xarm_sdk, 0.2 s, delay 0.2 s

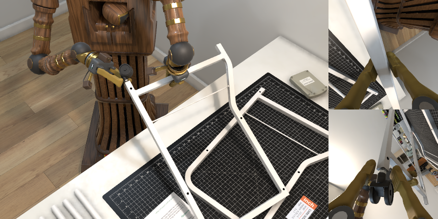R 441 85 1005, 63 78 -2, -64 50 -59, 30. L 396 247 978, -39 -12 -91, -75 -53 39, 11. Camera 1299 252 1878, -65 -2 -76, -5 100 1
right.set_servo_cartesian([441.4, 85.5, 1004.6, -92.1, 53.9, -40.5])
right.set_gripper_position(257)
left.set_servo_cartesian([395.9, 247.4, 977.5, 157.0, 6.8, -57.5])
left.set_gripper_position(95)

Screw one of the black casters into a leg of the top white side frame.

right.set_servo_cartesian([445.4, 84.9, 1011.8, -106.0, 21.8, -33.7])
left.set_servo_cartesian([395.9, 247.4, 978.8, 156.8, 6.9, -57.4])
left.set_gripper_position(0)
